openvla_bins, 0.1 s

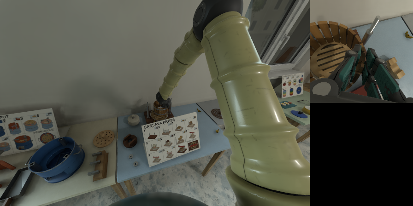R 112 20 923, 27 27 92, 92 20 -33, 13. Base. Camera 779, 0 -80 -60

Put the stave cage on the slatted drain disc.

125 129 136 129 127 126 0 128 128 128
